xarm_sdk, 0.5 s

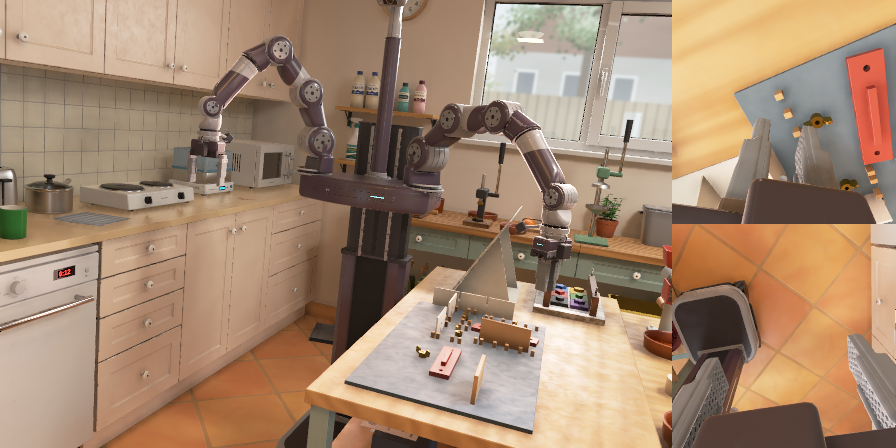R 323 -434 262, 0 0 -100, 0 -100 0, 94. L 334 588 132, -1 0 -100, 83 -56 -1, 22. Base. Camera 1843 592 486, -92 -35 -18, -37 92 10
right.set_servo_cartesian([322.9, -433.7, 262.3, 180.0, 0.1, 0.0])
right.set_gripper_position(850)
left.set_servo_cartesian([333.8, 587.9, 131.9, -179.5, 0.0, 55.7])
left.set_gripper_position(202)
base.move(0.0, 0.0, 0.0)

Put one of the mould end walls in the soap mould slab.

right.set_servo_cartesian([322.9, -433.7, 262.2, 180.0, 0.1, 0.0])
left.set_servo_cartesian([472.2, 529.0, 125.2, -180.3, -0.3, 80.2])
base.move(0.0, 0.1, 0.0)
